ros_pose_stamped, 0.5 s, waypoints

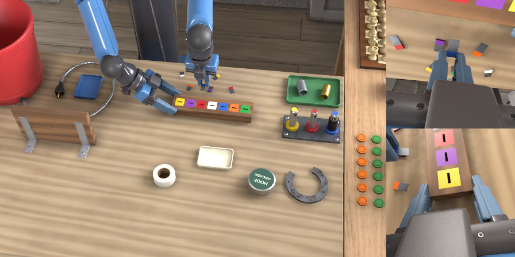R 511 124 26, 13 78 -61, 99 -16 0, 60. L 438 218 42, -17 2 -98, -20 -98 1, 13. Camera 1646 279 1338, -62 -6 -79, -2 100 -5
right_pose: {position: {x: 0.5112, y: 0.1236, z: 0.0260}, orientation: {x: -0.684, y: -0.582, z: -0.334, w: 0.284}}
right_gripper: {position: 0.0596}
left_pose: {position: {x: 0.4375, y: 0.2179, z: 0.0422}, orientation: {x: -0.991, y: 0.100, z: 0.089, w: 0.003}}
left_gripper: {position: 0.0134}

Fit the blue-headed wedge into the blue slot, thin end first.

right_pose: {position: {x: 0.5113, y: 0.1236, z: 0.0257}, orientation: {x: -0.685, y: -0.582, z: -0.333, w: 0.285}}
right_gripper: {position: 0.0496}
left_pose: {position: {x: 0.4722, y: 0.2846, z: 0.0354}, orientation: {x: -0.975, y: 0.081, z: 0.207, w: 0.019}}
left_gripper: {position: 0.0108}
